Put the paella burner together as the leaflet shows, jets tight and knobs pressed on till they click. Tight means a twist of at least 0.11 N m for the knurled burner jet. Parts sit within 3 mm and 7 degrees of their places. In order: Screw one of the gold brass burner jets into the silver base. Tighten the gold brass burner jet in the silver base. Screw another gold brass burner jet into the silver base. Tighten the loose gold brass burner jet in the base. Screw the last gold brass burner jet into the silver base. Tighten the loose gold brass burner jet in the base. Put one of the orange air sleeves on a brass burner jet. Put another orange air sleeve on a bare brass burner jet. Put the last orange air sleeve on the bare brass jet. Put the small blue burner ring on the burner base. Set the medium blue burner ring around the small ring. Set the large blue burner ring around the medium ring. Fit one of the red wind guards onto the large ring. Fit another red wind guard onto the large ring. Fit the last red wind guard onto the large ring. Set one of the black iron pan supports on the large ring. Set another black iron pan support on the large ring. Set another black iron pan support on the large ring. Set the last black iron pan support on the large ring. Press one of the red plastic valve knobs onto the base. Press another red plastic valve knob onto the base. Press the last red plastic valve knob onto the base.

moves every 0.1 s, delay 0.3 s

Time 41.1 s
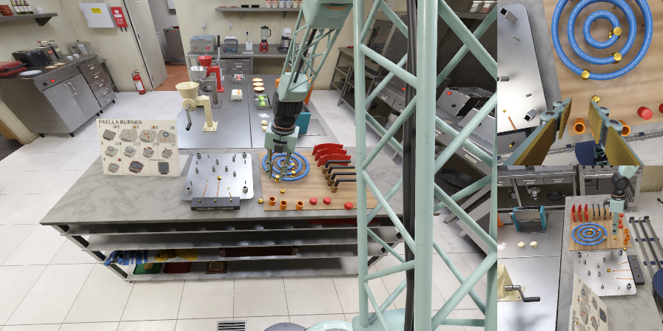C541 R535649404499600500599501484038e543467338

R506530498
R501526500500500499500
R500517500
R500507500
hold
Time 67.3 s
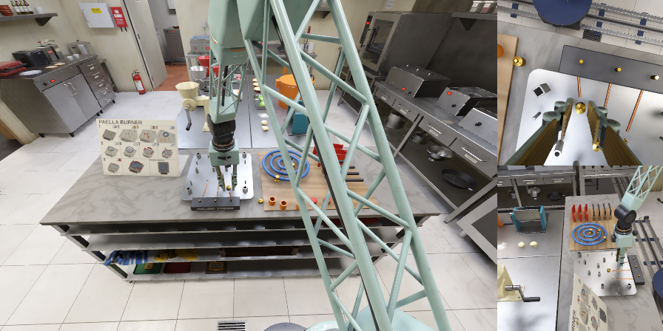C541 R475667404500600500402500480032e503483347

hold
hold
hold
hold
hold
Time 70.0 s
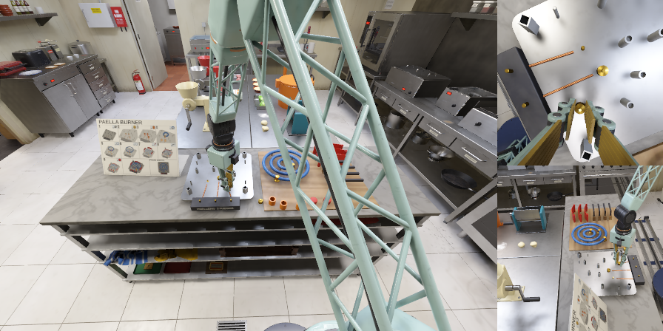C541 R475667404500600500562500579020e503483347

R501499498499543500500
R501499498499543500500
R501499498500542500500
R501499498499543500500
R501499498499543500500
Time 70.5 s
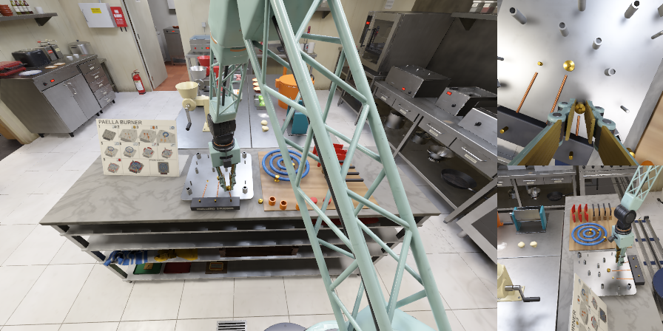C541 R475667404500600500599500513020e503483347

R500499498499543500500
R500499498500543500500
R500499498500542500500
R500499498499542500500
R500499498499543500500
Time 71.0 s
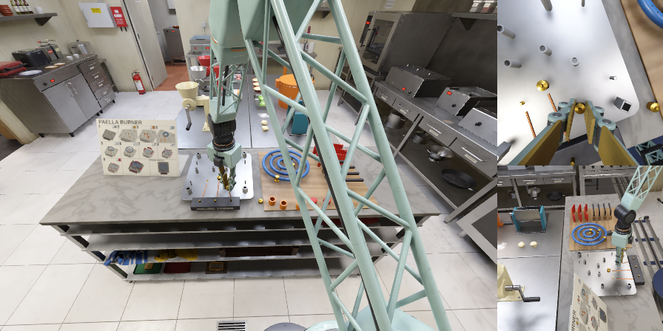C541 R475667404500600500575500434020e503483347

R500499499500543500500
R500499499500543500500
R500499499500542500500
R499499499500543501500
R499499499500543500500
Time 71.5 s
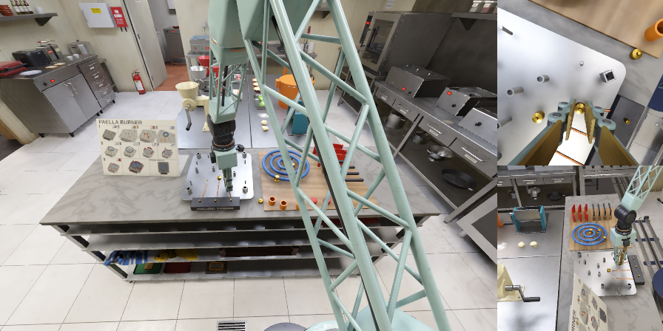C541 R475667404501600500516500401020e503483347

R500499499500543500500
R500499500500542500500
R500499500500537501512
R500499500500522500500
R500499500500508500500
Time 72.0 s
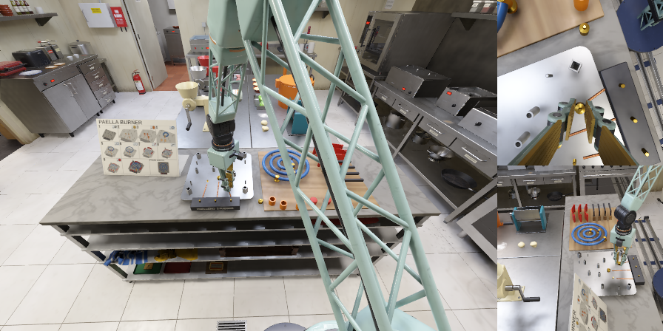C541 R475667404501600500442500418020e503483347

hold
hold
hold
hold
hold
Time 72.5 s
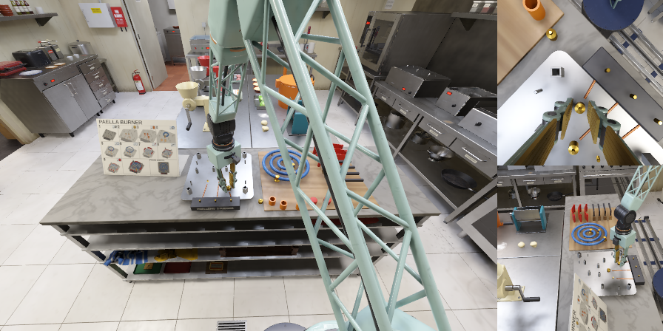C541 R475667404501600499422500437032e503483347

R500500500500483500500
R500500500500466500500
R500500500500457500500
R500500500500457501500
R500500500500457501500
R500500500500457500500
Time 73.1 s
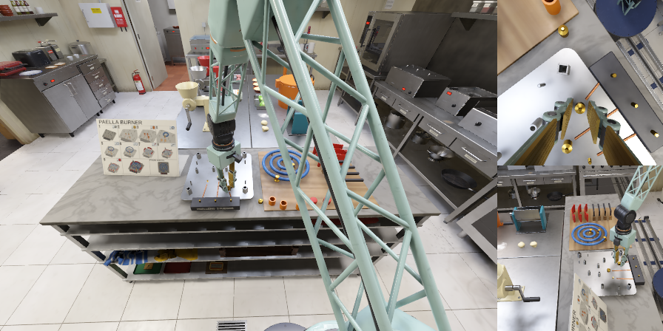C541 R475667404501600499445500416032e503483347

R500500500500457500500
R500500500500458500500
R500500500500457500500
R499500500500457500500
R500500500500457500500
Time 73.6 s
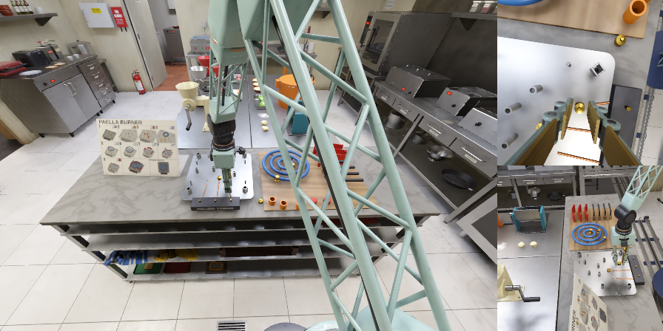C541 R475667404500600500519500402032e503483347

R500500500500457500500
R500500500500457500500
R500500500500457500500
R500500500500458500500
R500500500500465500500
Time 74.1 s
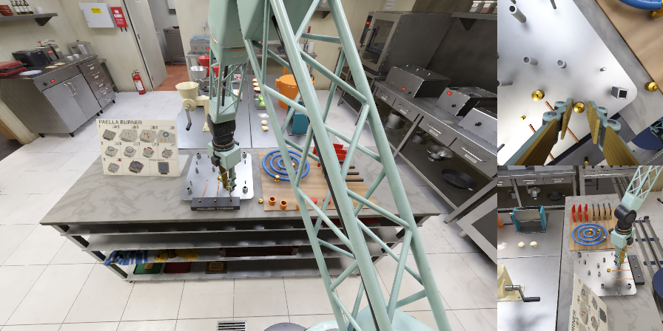C541 R475667404500600500582500443032e503483347

R500500500500481500500
hold
hold
R500500500500501500468
hold
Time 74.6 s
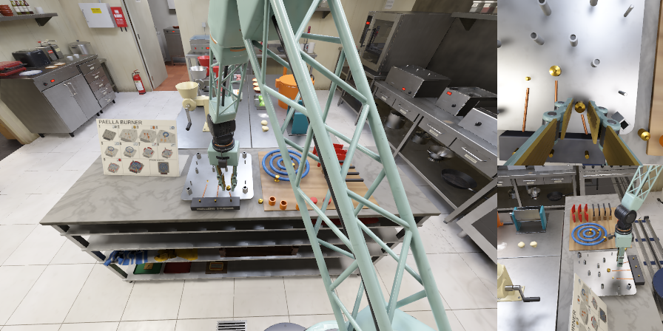C541 R475667404500600500600500496032e503483347

hold
hold
hold
hold
hold
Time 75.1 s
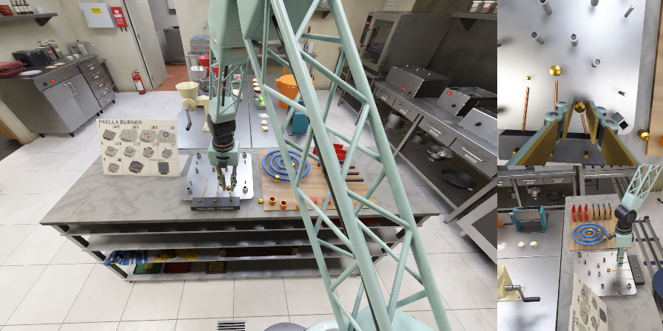C541 R475667404500600500600500495021e503483347

hold
R501499500500517500500
R501499500500534500500
R501499500500542500500
R501499500500542500500
R501499500500542500500
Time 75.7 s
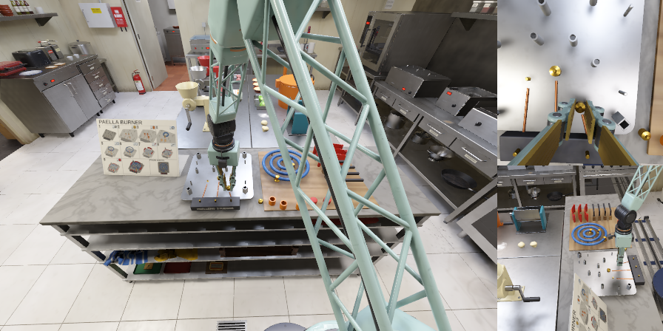C541 R475667404500600500598500480020e503483347

R501499500500543500500
R501499500500543500500
R501499500500543500500
R501499500500543500500
R501499499500543500500
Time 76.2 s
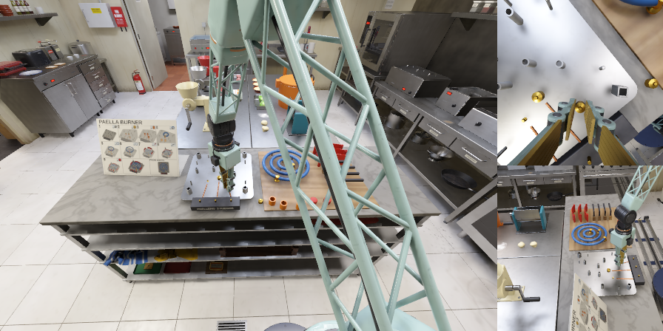C541 R475667404500600500558500418020e503483347

R501499499500543500500
R502499499500543500500
R501499499499542500500
R500499499499542500500
R500499500500543500500
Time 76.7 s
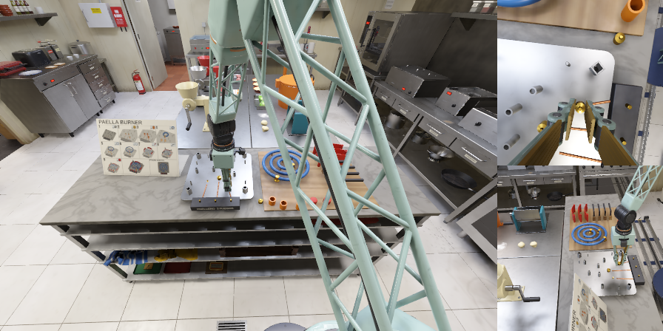C541 R475667404500600500486500401020e503483347

R500499500501540499500
R500499500500526500500
R500499500499511500500
hold
hold
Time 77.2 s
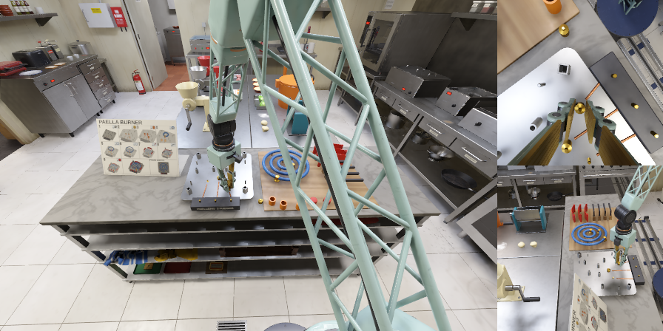C541 R475667404500600500425501434020e503483347

hold
hold
R500499500500500500512
hold
hold
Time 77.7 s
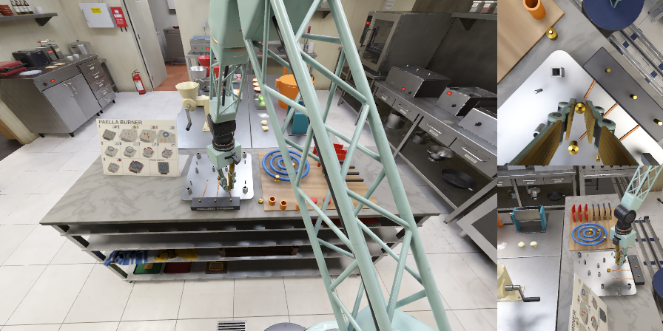C541 R475667404500600499422500437020e503483347

R500500500
R500494500
R500483500
R502469499500499500500
R505459498500496500500
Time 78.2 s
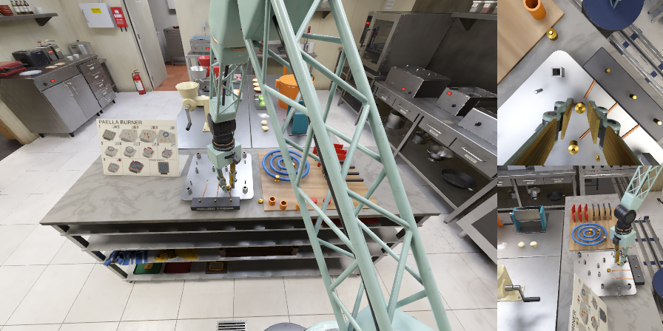C541 R475667404500600499422500437032e504483346

R508463497500487500506
R510477496500474500500
R512492495499464499500
R513498494499461499500
R514499494499461499500
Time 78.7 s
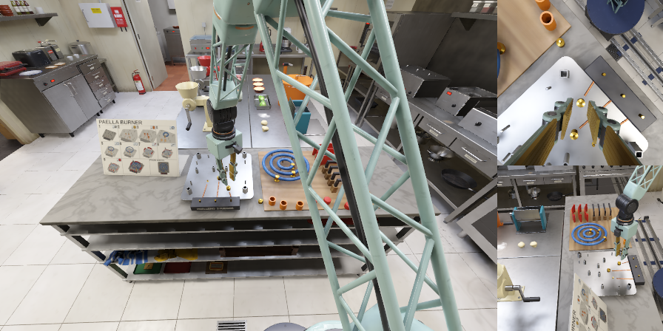C541 R477651403499600501431500428033e510473337

R516500494499461500500
R516500494499461500500
R517500493500461500500
R516500493500461499500
R516500493500461499500
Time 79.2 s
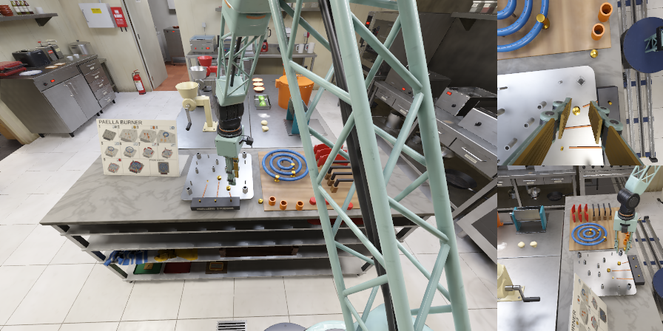C541 R485649400500600500493500400038e514470335

R516499494500461499500
R516499493500461500500
R516500494499461500500
R516501494499461499500
R516500494500461499500
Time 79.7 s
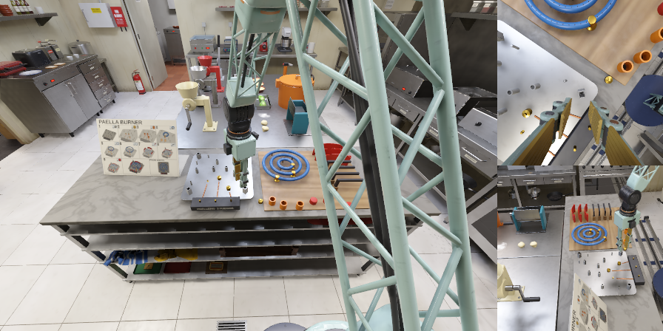C541 R493649397500600500559500419038e519468333

R516499493500461499500
R516499493500461499500
R516500494499461499500
R516499494499461500500
R516500494500461500500
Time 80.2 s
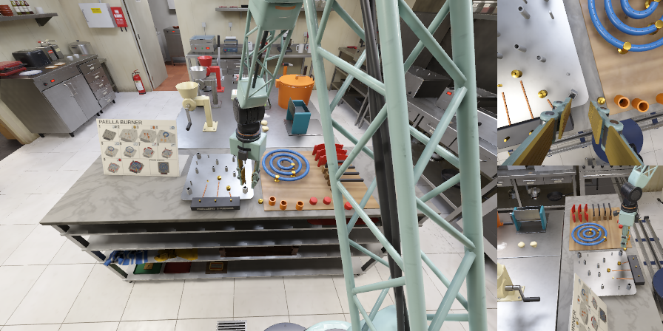C541 R501649394500600500597500477038e523466332

R515501493500461500500
R514502494500461499500
R513505495500464499500
R511508495500469499500
R509516496500478499500
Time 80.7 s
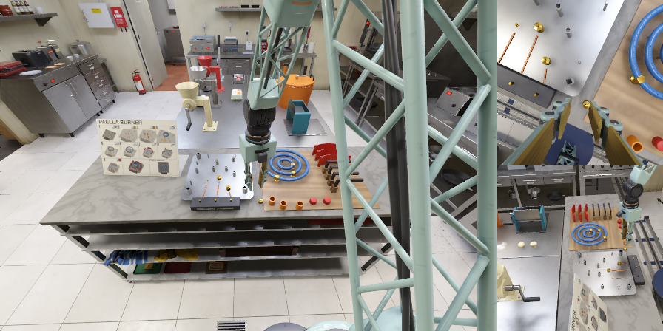C541 R509649391499600500589501546038e528464331

R506527498
R504530499
R502525499500500500500
R501514499500500500500
R500506500
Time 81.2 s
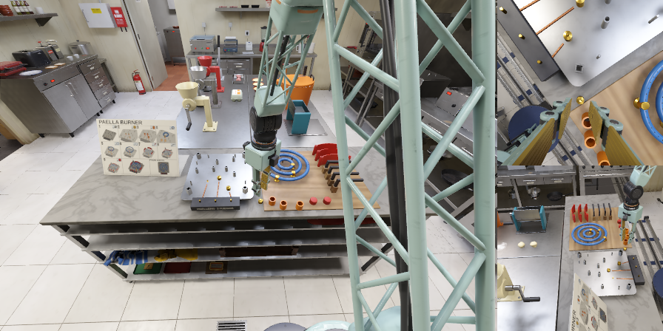C541 R514658389500600500564500577038e528469338

hold
hold
R500508500
R499517500501500500500
R499521500
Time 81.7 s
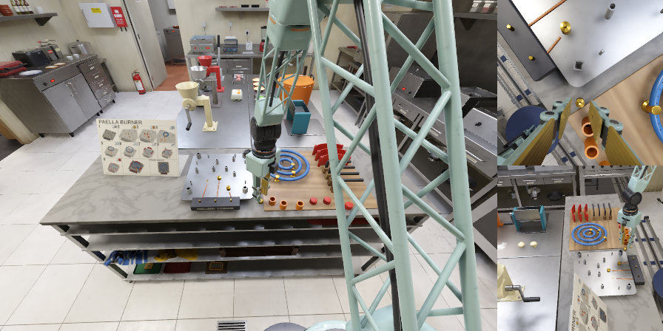C541 R514663389500600500564500577038e527471341

R500516500
R501509500
hold
hold
R500500500500500500462
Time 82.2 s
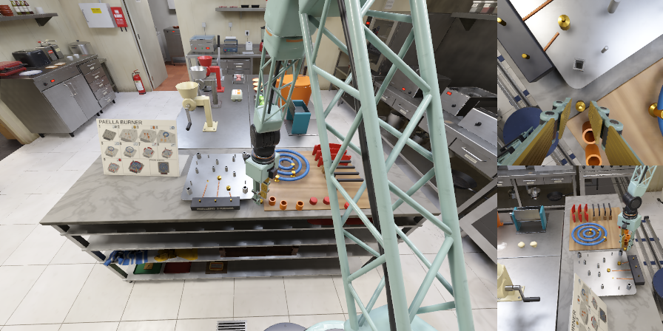C541 R514671389500600500564500577038e525476347

hold
hold
hold
hold
hold
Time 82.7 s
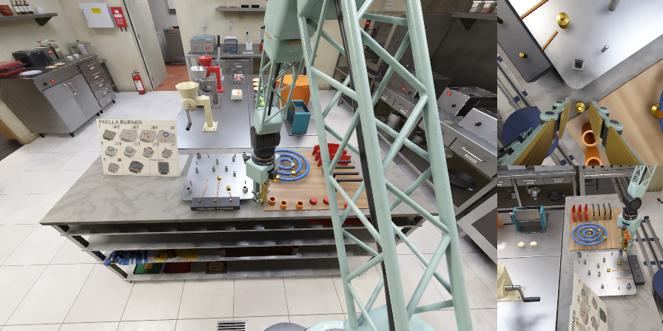C541 R514671389500600500564500577038e525476347

hold
hold
hold
hold
R500487500
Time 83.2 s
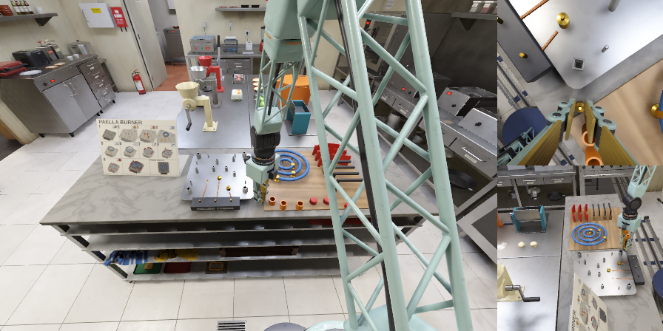C541 R514671389500600500564500577020e525476347

R500472500
R500455499
R498449500500499500500
R492452503499492500500
R483461507499484500500
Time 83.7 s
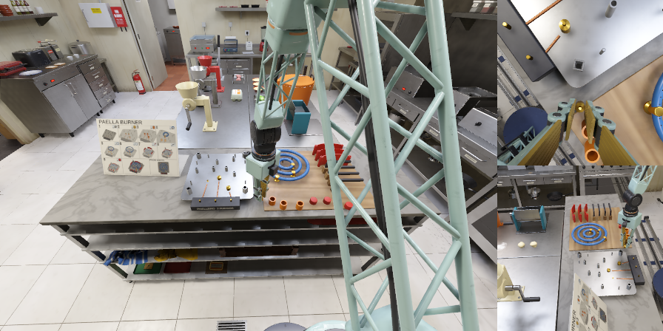C541 R514661389500600501564499577020e527470339

R474480512498472499500
R467494514499464499500
R463503516500460500500
R462504517500459501500
R462503516500458502500
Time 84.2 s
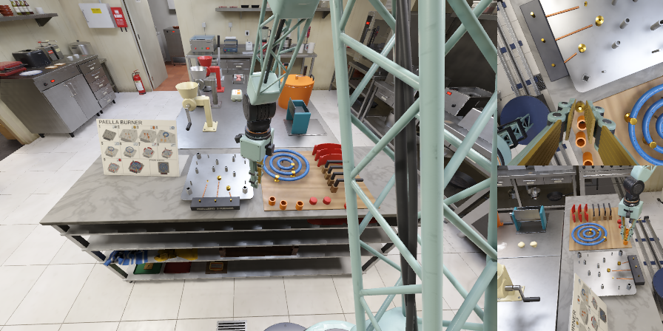C541 R505645392501600500533500594020e525463329

R462504517501458502500
R461504516501459502500
R462503516501459501500
R462504517501459501500
R462503516500459501500
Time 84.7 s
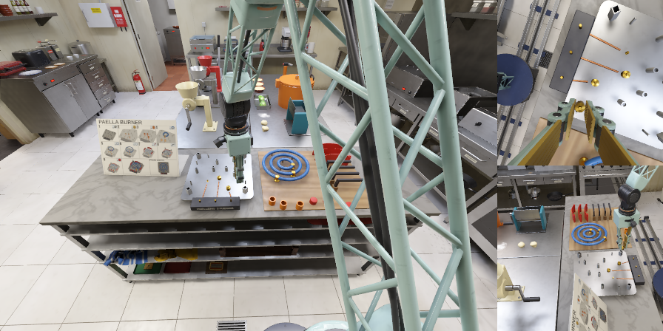C541 R485647401501600500461501592020e514469334

R462504516500459502500
R463504515500460502500
R463504516501460502500
R463504516501459501500
R464505515501460501500
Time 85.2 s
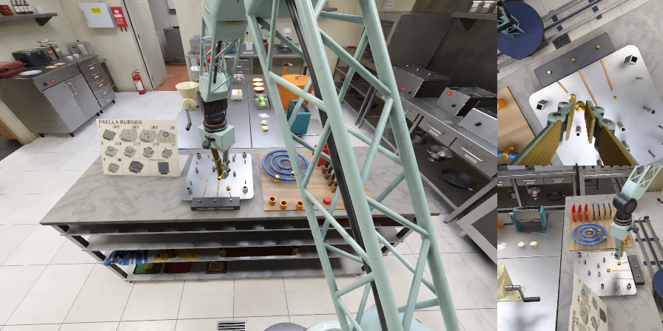C541 R466648409501600499409502542020e503477339

R468508513501463501500
R476516510501472502500
R484523507501484502500
R492525504501493502500
R497520502
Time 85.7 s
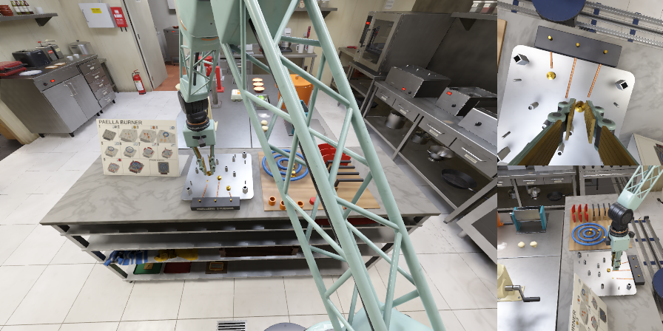C541 R449652416502600500403501477020e493486344

R500512500
R501504500
hold
hold
hold
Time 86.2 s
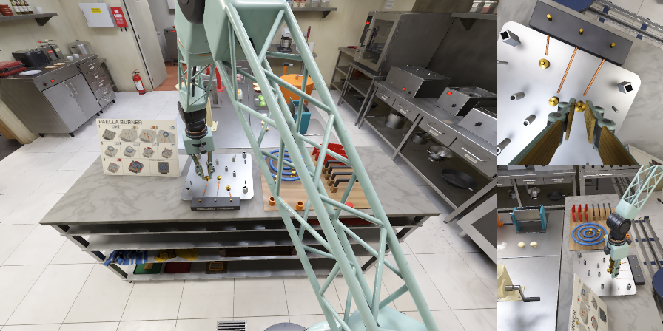C541 R447661417500600500404500471020e490490347

R501501500
R501503500499500499500
R500505500
R500506500
R500506500
R500506500
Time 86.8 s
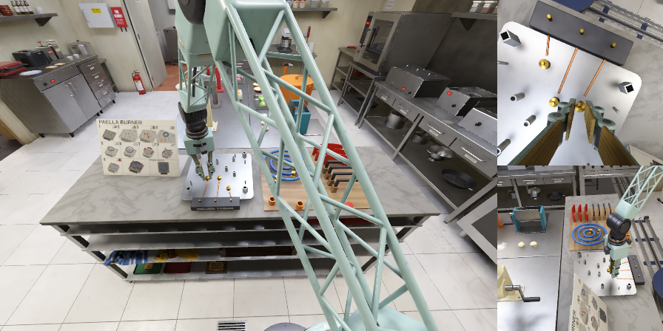C541 R447662417501600500404500471020e490491348

R500505500
R500504500
R500503500
R501502500
R501503500
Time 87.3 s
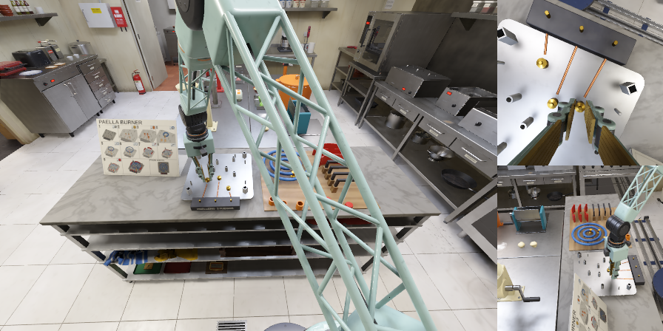C541 R447665417501600500404501471020e489493349

R500500500
hold
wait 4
R501501500500506500500
R501501500500514500500
R501502500500526500500
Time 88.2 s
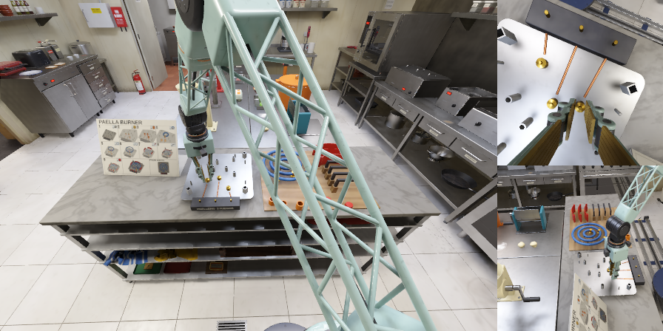C541 R447665417501600500404501471020e489493349

R501502500500537500500
R501502500501543500500
R501502500501544500500
R501501500500544500500
R501501500500544500500
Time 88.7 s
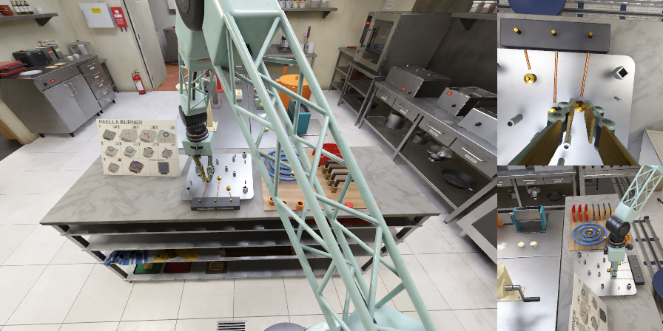C541 R447665417500600500402501520020e489493349

R501501500500544500500
R501501500500544500500
R501501500500544500500
R501501500500544500500
R501501500500544499500
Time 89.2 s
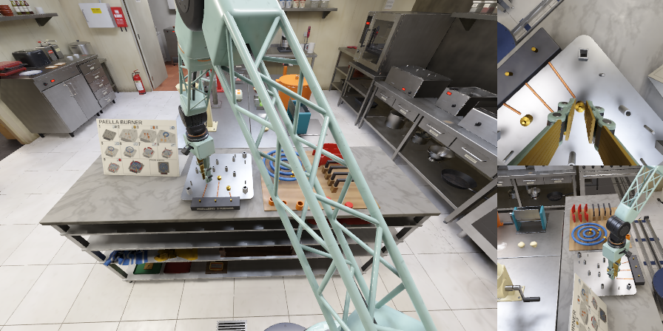C541 R447665417500600500445500583020e489493349

R501501500500544500500
R501501500500544500500
R501501500500544500500
R501501500500544499500
R501501499500544499500
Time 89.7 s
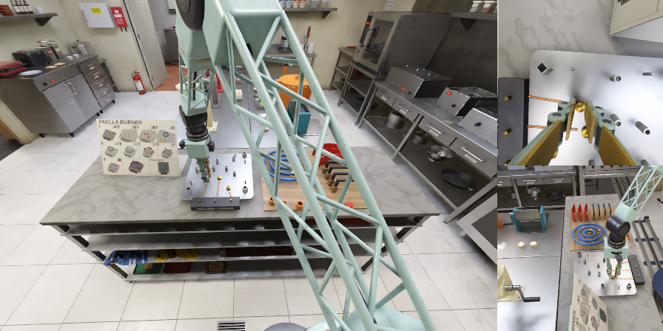C541 R447665417500600500519500598020e489493349

R501501499500544500500
R501501499500544500500
R501501499500544499500
R501501499499544499500
R501501499500544500500
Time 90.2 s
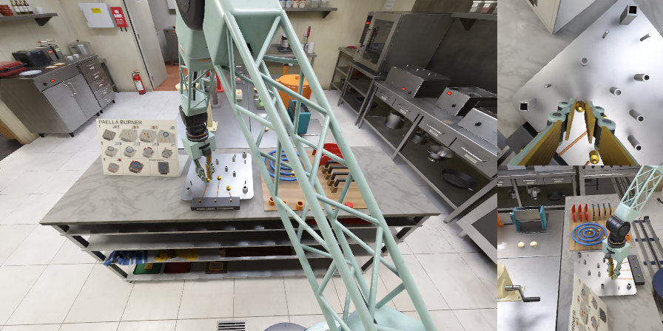C541 R447665417500600500583500556020e489493349

R501501499500544500500
R501501499500544500500
R501501499499543500500
R501501499499543500500
R501501499500544500500
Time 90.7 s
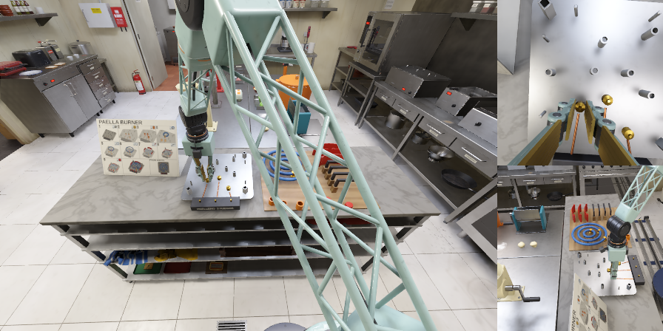C541 R447665417500600500598500481020e489493349

R501501499500544500500
R500501499500544500500
R501501499500544500500
R500501499500544500500
R501501500500544500500
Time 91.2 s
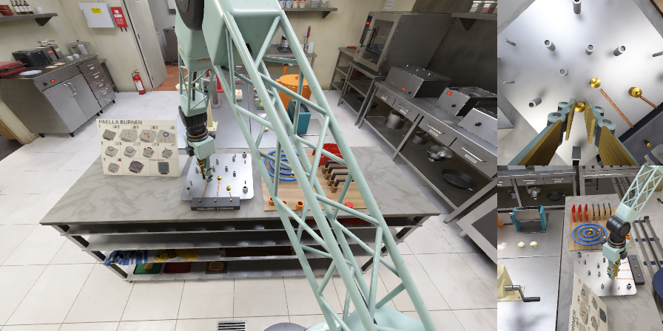C541 R447665417500600500557500418020e489493349

R500501500500544500500
R501501500500544500500
R500501500500544500500
R500501500500543500500
R500500500500543500511
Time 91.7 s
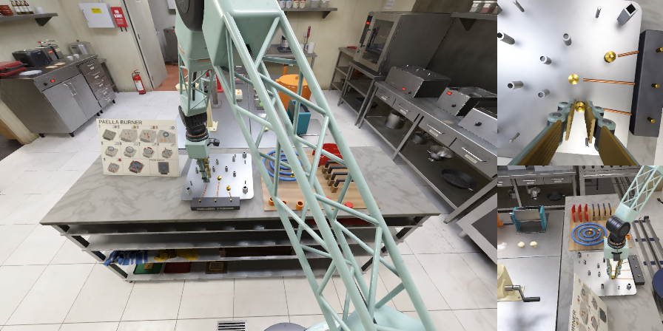C541 R447665417501600500482500402020e489493349

R501501500500533500500
R500501500500516500500
R500500500
hold
hold
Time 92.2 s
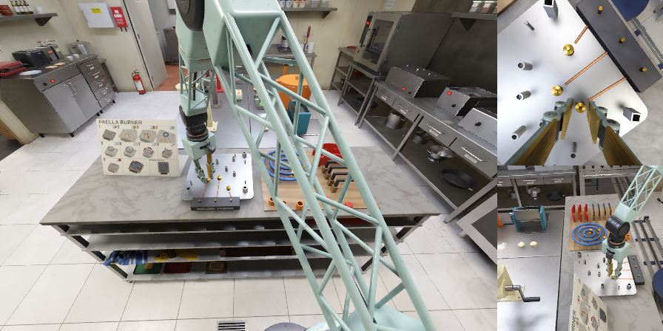C541 R447665417500600499429500430031e489493350

R500500500500500500500
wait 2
R500504500500494500500
R500507500500487500500
R500507500500475500500
R500502500500464500500
